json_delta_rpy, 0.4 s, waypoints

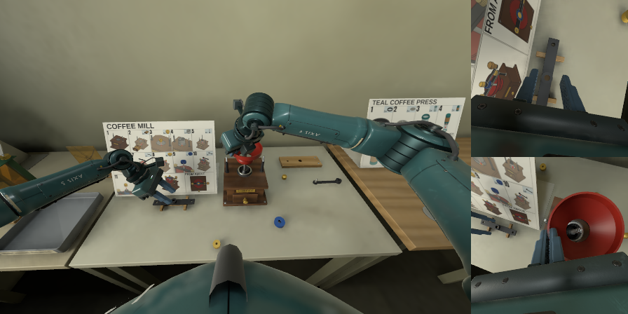R 512 -7 230, 43 25 -87, 50 -87 0, 3. L 468 232 61, -1 -50 -87, -100 0 1, 38. Base. Head -2 41. Camera 114 -3 558, 75 -2 -66, -3 -100 0

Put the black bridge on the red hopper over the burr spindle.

{"right": {"position": {"x": 0.0, "y": -0.5, "z": -16.7}, "rotation": {"roll": -0.1, "pitch": -0.2, "yaw": -0.2}, "grip": 0.00}, "left": {"position": {"x": -0.2, "y": 0.0, "z": 0.1}}, "base": {"forward": 0.0, "left": -0.2, "turn_left": 0.0}}
